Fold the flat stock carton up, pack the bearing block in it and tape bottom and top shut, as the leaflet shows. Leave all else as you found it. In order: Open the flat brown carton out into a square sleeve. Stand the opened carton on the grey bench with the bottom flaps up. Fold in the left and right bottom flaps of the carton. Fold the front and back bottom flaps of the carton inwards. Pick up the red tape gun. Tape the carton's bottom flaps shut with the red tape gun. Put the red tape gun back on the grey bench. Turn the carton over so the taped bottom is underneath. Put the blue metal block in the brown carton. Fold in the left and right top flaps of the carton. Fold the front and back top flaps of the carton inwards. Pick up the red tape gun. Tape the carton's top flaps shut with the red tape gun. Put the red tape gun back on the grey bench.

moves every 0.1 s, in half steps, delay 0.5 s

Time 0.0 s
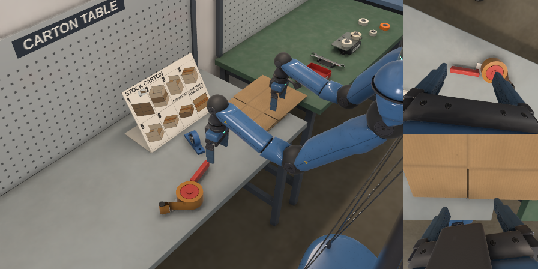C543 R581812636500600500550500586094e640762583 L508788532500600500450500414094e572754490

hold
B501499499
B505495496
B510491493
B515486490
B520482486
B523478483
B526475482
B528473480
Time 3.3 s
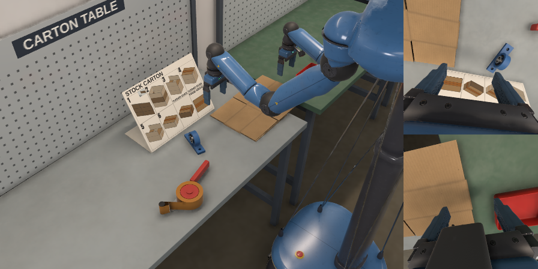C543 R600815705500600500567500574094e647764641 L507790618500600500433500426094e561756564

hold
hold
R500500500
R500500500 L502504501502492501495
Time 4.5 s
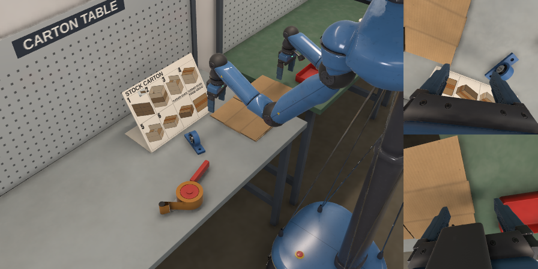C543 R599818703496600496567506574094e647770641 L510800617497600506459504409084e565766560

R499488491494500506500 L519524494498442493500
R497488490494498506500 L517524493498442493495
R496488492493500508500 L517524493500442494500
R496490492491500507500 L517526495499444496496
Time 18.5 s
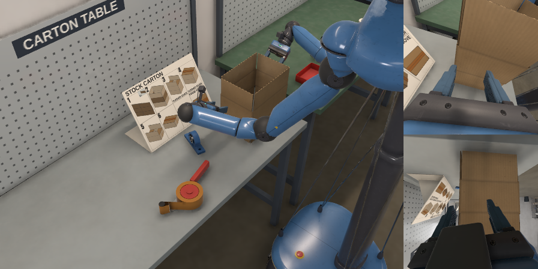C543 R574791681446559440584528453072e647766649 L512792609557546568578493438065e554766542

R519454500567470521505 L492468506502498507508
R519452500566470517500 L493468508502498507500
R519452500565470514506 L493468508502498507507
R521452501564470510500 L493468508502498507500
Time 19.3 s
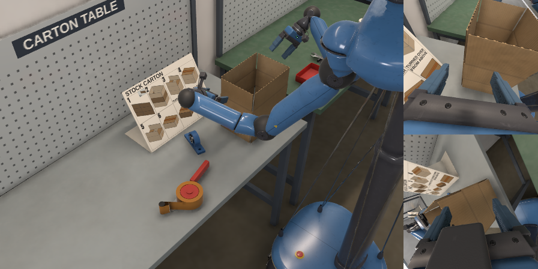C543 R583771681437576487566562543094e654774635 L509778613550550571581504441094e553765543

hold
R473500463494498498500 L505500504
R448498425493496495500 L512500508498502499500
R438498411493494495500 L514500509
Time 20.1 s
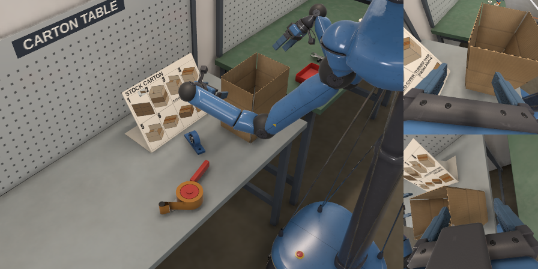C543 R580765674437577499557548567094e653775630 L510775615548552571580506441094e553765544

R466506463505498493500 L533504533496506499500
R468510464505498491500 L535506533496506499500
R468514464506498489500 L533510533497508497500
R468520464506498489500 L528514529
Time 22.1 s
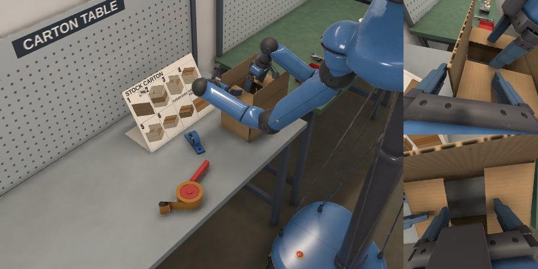C543 R551789639480597515566502575093e631771614 L525784633559548565574500433090e558766552

hold
hold
L500500500500500500485
hold
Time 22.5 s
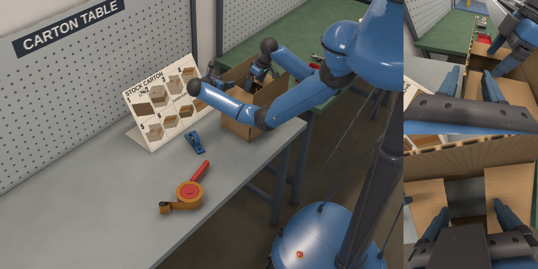C543 R551789639480597516566502575094e631770614 L523776635563535569574500433025e554763553

hold
L502500501500498500500
L504500499503498503500
L511502493519498519500
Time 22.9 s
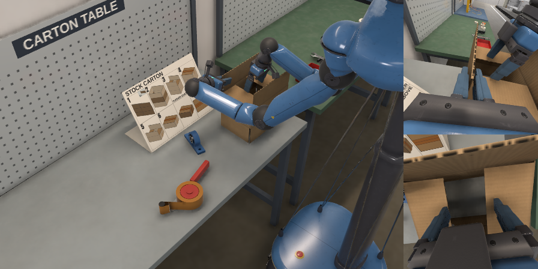C543 R551789639480597516566502575093e631770614 L522776635563534570574500433007e553762553

L520504486534498537500
R499504502 L523508483541498546500
L523512483542498549500
L522516484542498549500
R497498501501500504500 L519516488539500545500
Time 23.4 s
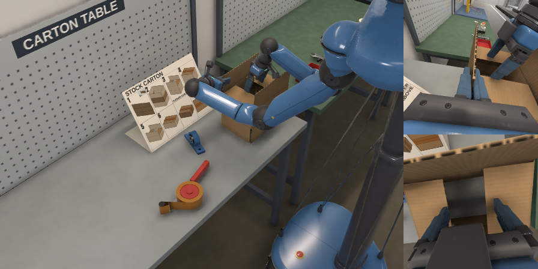C543 R551789639480597515566502575094e631770614 L523776635561534572574509433007e556764552

R499462491505500517500 L513512494524500529500
R499422478510498531496 L506506500509498511500
R510406472515498535500 L504504501504498506500
R519408469519498532487 L504504499504500506500
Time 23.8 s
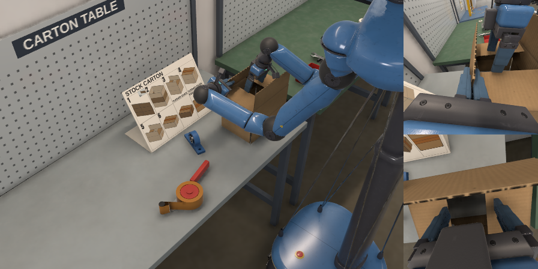C543 R551789639480597515566502575094e631770614 L527778631551530581565548442007e567773544

R531416466520500528500 L504504499506500508500
R539428461522500529489 L504506499507498509500
R549450449519500524500 L504506499509498510500
R556470437517500519495 L503506499507498509500
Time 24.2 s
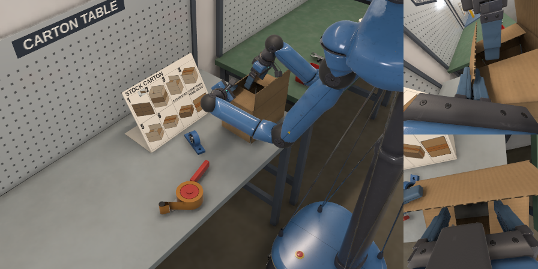C543 R551777636465592520564508576094e635773611 L529779629546525585555567450007e571775541

R557490433512500513500 L503506499507500509500
R551508437508500507500 L503506499507500509500
R533536461502502494500 L503506499507498509500
R513562486496506482500 L503506499509498510500
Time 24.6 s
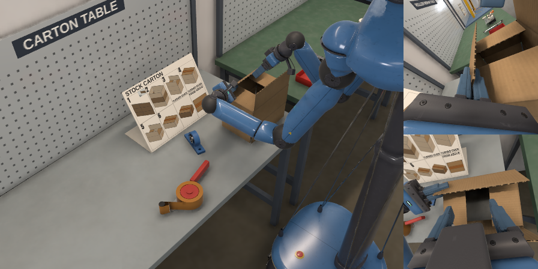C543 R559760627446578533562510578076e643776605 L529780629545524586552571453007e573775540

R493568508491508476500 L503506499509500511500
R477560524493506477503 L502506501509500511500
R467540533495504483500 L502506501509500510500
R462524536497502490500 L503506499509500510500
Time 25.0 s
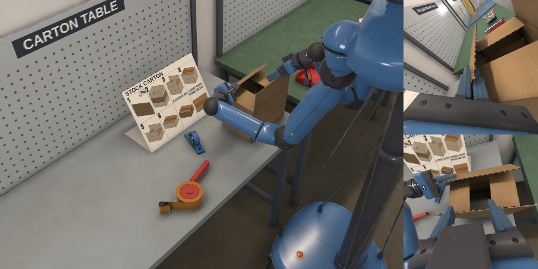C543 R571761613442571539562507578071e656780601 L530781628543522587548577457007e574776539

R459516539 L506508496511502512500
R456520540500500500497 L508508496511502512500
R455514539 L507506498509502510500
R455510539 L508506496509502510500
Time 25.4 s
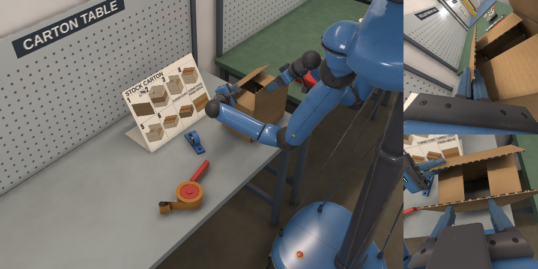C543 R568773616455580539566501575071e652779602 L530782628541520589543582462007e576777538

R461520533499502502506 L508508496511502512500
R470532526 L508510494514504513500
R481540517 L508510494514504513500
R490542511 L508508496511504512500
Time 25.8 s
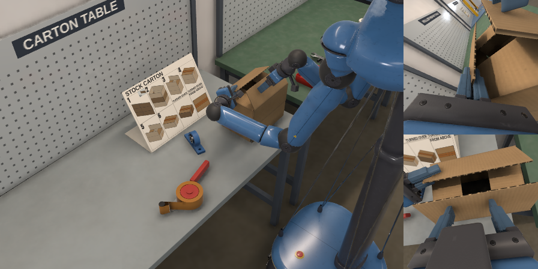C543 R560777624458582538566500575074e647777604 L530783628539517590536588468007e578777537

R495528507 L505506498506502506500
L503504497503502503500
L503502499
hold
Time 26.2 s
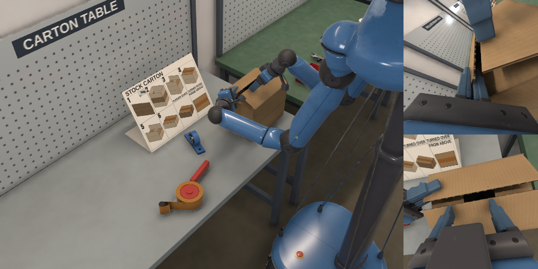C543 R552782630458582537567501574074e645777605 L531784628538513592527593476007e579778536

hold
hold
L500498500494504492515
L499492502486504485525
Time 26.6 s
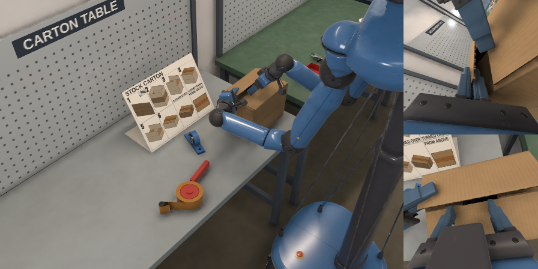C543 R552786631457582538567500574070e646777606 L531785627537511592523595480007e580778536

L499490502483502481500
R498500499 L497490503480502478522
R500490500 L494492506474502470500
R501480498 L491490507468502464500
R506474496 L485484506466500463500
R512474489 L478484497469500466500
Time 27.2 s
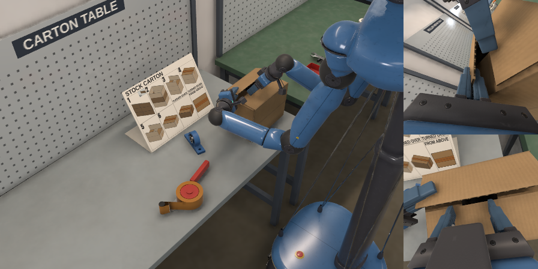C543 R552786631457582538567500574070e646777606 L531784628539514591530592473020e578778537

R525474477 L463490472480500478500
R539474467 L450492449491500490505
R548470472 L453492441492500493500
R550462490502500501500 L466488446487498494518
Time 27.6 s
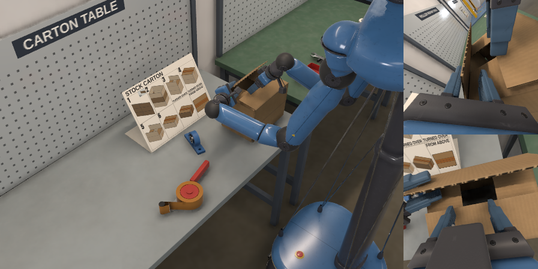C543 R552783630457582538567501574070e645777605 L529780629545524586552572453035e572775540

R552450520502500505500 L490482461478496490500
R553446542500500511503 L511472474469496485516
R555474523494510513500 L522464480464492481500
R556510490483524513494 L524460479463486479519
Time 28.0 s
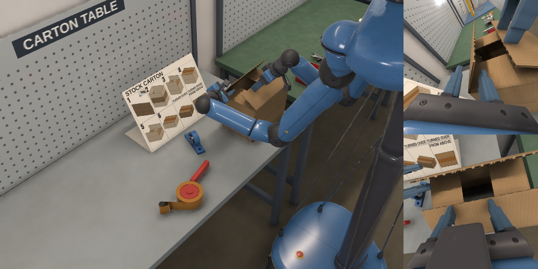C543 R558778626457582538567501574070e648778604 L521779622547528584559560447035e564772540

R554544460471540511500 L526456475470478477500
R553568444462552506490 L526454475478470478511
R556578454456558504500 L530462492484476480500
R564582474454562503496 L536472512489490483500
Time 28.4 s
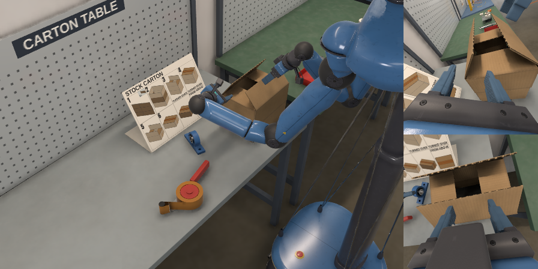C543 R569768630453579538567505574070e654779605 L519774613548538579566543439069e563772539

R574578500456562498500 L540484531493500489500
R580572519460558493497 L539492541493506495500
R582566533463556491500 L534496537494508498500
R581562541467556491497 L526496524496508499500
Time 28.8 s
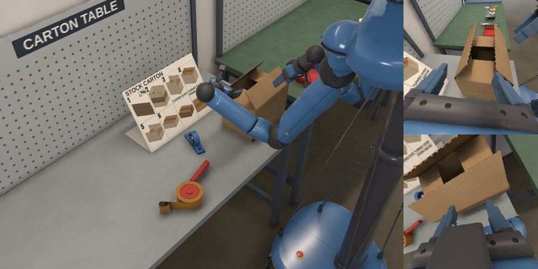C543 R581779621459585533586524545060e668781604 L525764608540548578582518446094e567774538

R575558547470554489500 L515498512
R564554548473550493500
R538534532484532497500
hold
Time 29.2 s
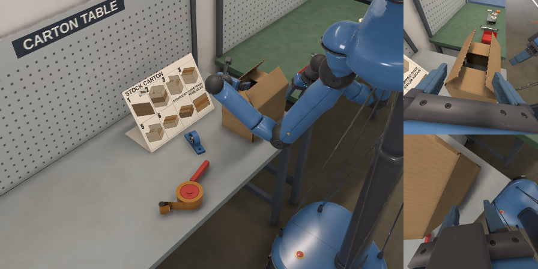C543 R598796622473594520596528493053e684781603 L533761615544550575583509445094e568774541

R501500503
R500498500501500498500
hold
hold
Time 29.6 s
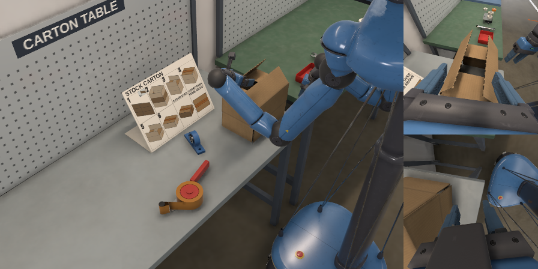C543 R614808632484599506586517451050e690780597 L536761618546550573582508443094e568773542

hold
hold
B500501500
B500505500
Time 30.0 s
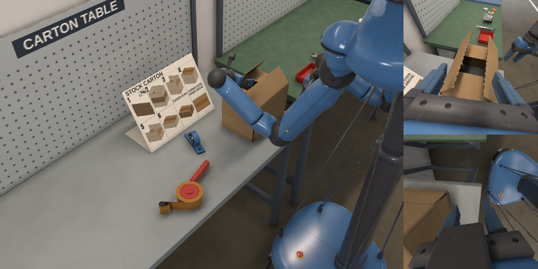C543 R614808632485599506585516450050e689780597 L536761618546550573582508443094e568773542

B501511500
B501517500
L495500496 B501522500
B502527500
B503532500
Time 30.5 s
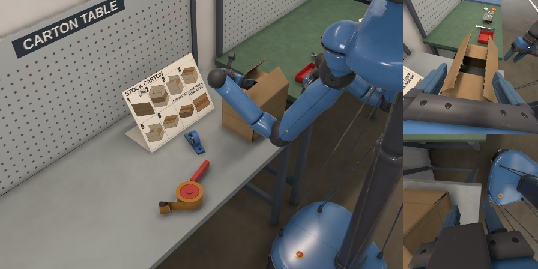C543 R613808632485599506585516450050e689780596 L536761617546550573582508443094e568773542

B503537500
B503541500
B503545500
B503549500
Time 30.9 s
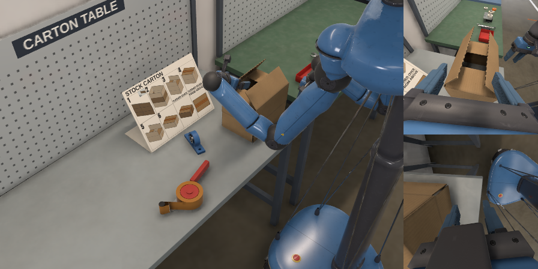C543 R605808624485599506585516450050e682780590 L527761609546550573582508443094e561773535

B504552501
B504555501
B504558500
B504560500
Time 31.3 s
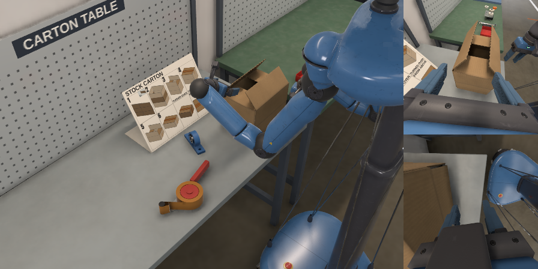C543 R592808611485599506585516450050e669780578 L514761597546550573582508443094e548773523

B505561500
B505563500
B504564500
B504564500
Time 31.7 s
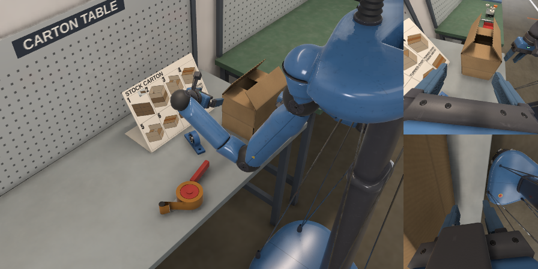C543 R576808596485599506585516450050e652780561 L498761581546550573582508443094e531773506

B505562500
B505561500
B504561500
B504559501
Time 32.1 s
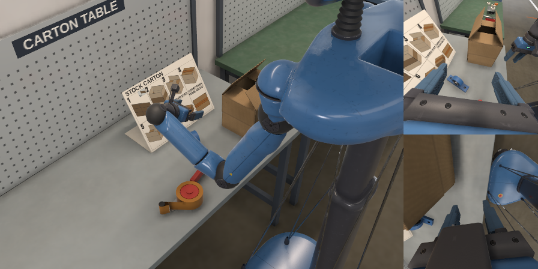C543 R556808577485599506585516451050e632780541 L478761562546550573582508443094e511773486

B504556501
B504554500
B503551500
B503547500
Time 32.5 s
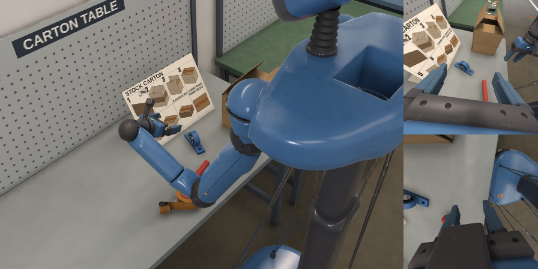C543 R536808558485599506585516451050e612780522 L458761543546550573582508443094e491773467

B503543500
B503539500
B503534500
B502529500
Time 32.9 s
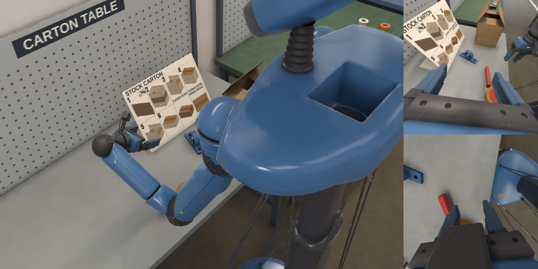C543 R516808539486599507586516451050e594780506 L438761524546550573582508443094e474773450

B502524500
B501519500
B501513500
B501508500
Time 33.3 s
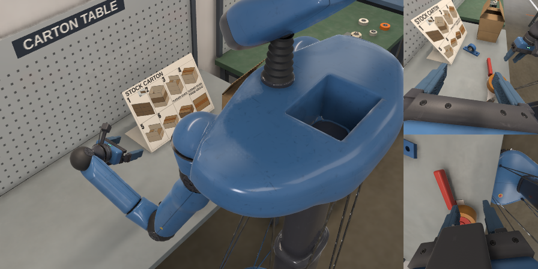C543 R506808528486599507586516451050e582780494 L428761513546550573582508443094e461773438

hold
hold
hold
hold
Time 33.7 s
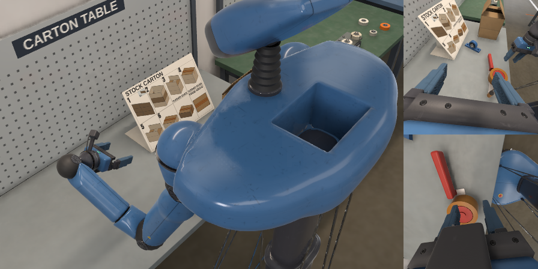C543 R499808522486599507586516451050e575780487 L421761507546550573582508443094e455773432

hold
hold
hold
hold
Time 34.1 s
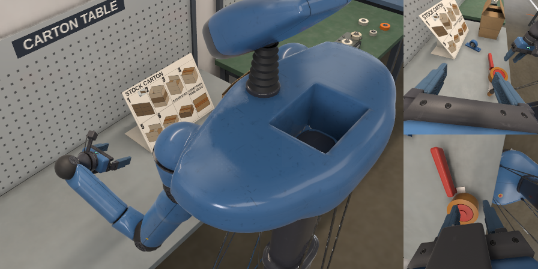C543 R499808522485599506586516451050e575780487 L421761508546550573582508443094e454773432

hold
R477518524496500492500
R452538547494500485500
R442546556493500485500
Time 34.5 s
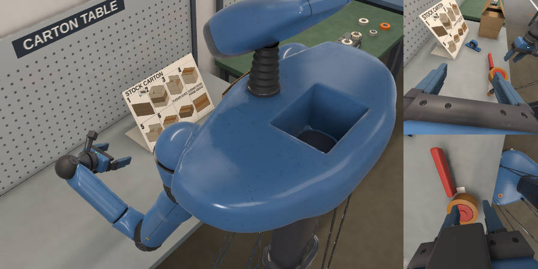C543 R499808522485599506586516451050e575780487 L421761507546550573582508443094e454773432

R448546552493502485500
R463550538496502488500
R479554524498500493500
R492556510
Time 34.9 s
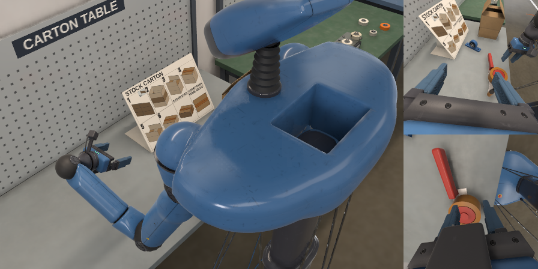C543 R494812527491599504586510450050e566781491 L422761507546550573582508443094e454773432

R500556500
R501550498
R501540498
R500522500
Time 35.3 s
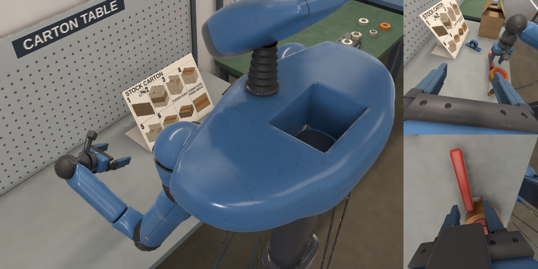C543 R485824536500600500586500449050e553781498 L421761508546550573582508443094e454773432

hold
hold
R501498498500500500460
R501500498500500500460
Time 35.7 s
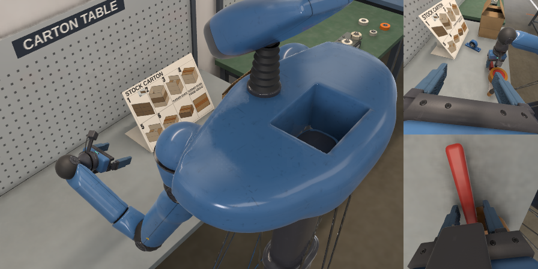C543 R485835536500600500586500450050e554781497 L421761507546550573582508443094e454773432

R500500500500500500460
R500500500500500500460
R500500500500500500467
R500500500
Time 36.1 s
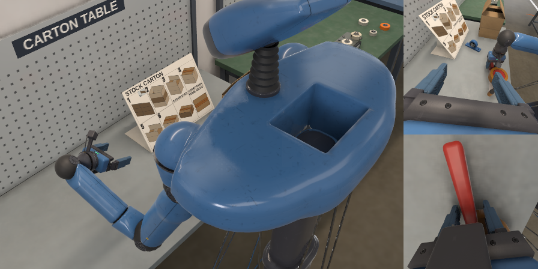C543 R485836536500600500586500450050e555781497 L421761507546550573582508443094e454773432

hold
hold
hold
hold
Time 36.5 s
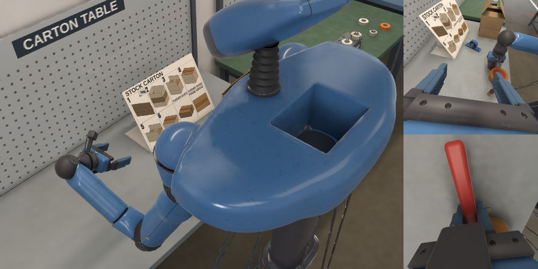C543 R485836536500600500586500450026e555781497 L421761507546550573582508443094e454773432

R500474500
R500444500501500503500
R496418501501500509500
R496404505504500514500
R494402517506494519500 L506498506498498499500
R491410533505484523500 L510500514498496499500
R486422559501474528500 L516502527496494499500
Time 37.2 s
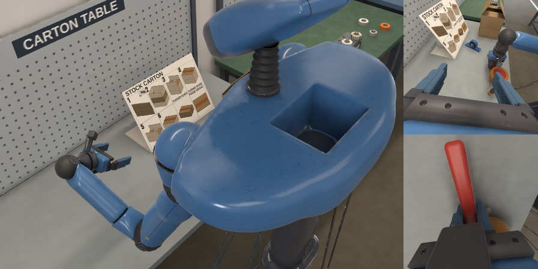C543 R485830536499600501586501450026e555781497 L421761507546550573582508443094e454773432

R482432576500468532500 L519502536494492498500
R483438585501464532500 L522500539492490497500
R482436587502464530500 L524500540492490497500
R482436587504464531500 L524502540494492498500
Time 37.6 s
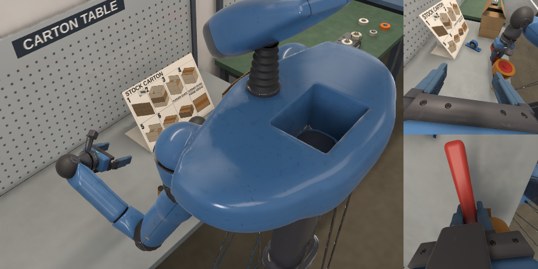C543 R484810540485599505588515455026e555781497 L422761509545551573583507444094e455774432

R483436585506466532500 L523500538496490499500
R483434585508470532500 L523500538496490501500
R484434588510472533500 L523500538496490501500
R484434588513474534500 L522500539496492499500
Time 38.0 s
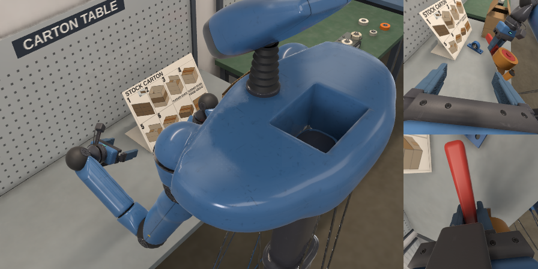C543 R479794561459591497590540484026e548780507 L427762519541554574587502450094e457774435

R484432588515476535500 L524500540496492499500
R484432588520480534500 L522500539498490499500
R486432590524484536500 L523500538498490499500
R486432590525488536500 L523500538498492499500
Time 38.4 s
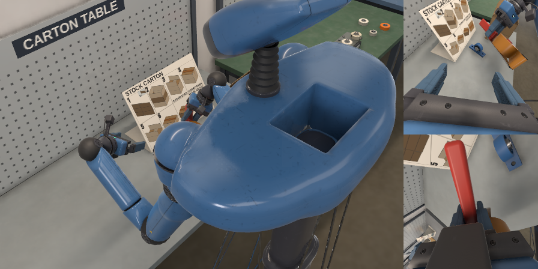C543 R476782578441581492580559506026e543776522 L432762526536556574590501456094e460774438

R486432588527492537500 L523500538499492502500
R486432590530496536500 L523500538499490502500
R486430590531500534500 L523498538500490500500
R487430591532502535500 L522498539500492500500
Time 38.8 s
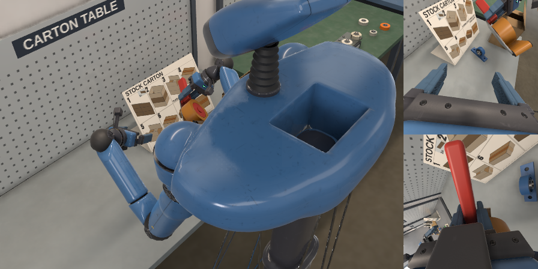C543 R472767598423563492559575529026e543769537 L437762535531558575593499462094e462774442

R487430593535504533500 L522500539500492500500
R487430593536510530500 L524500540502492501500
R487430591536514530500 L525500538502492501500
R489430592536516530500 L523498538502492501500
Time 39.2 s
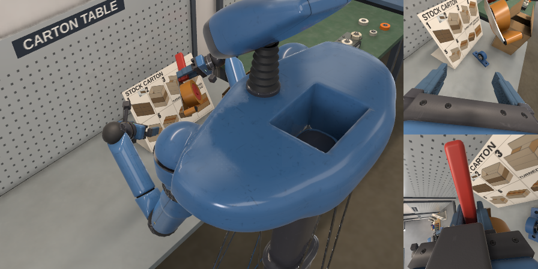C543 R469753618409541500535579550026e543762548 L442762544526559577595499469094e465773445

R491434586534516524500 L520498534504494501500
R495458551520510515500 L514498522502496501500
R497486514
R499498497
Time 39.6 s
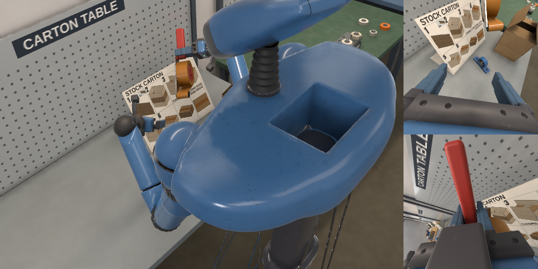C543 R466736642402512516519567572026e543754557 L447763554520559578597500475094e467772449

hold
hold
hold
R499498496
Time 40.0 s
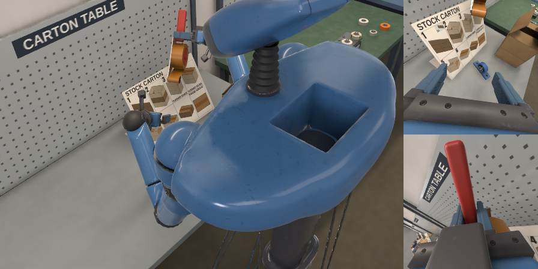C543 R465729652403500522518559579026e542748563 L450763559518558579597500478094e469772451

L501498498
R499496496 L499498496
hold
hold
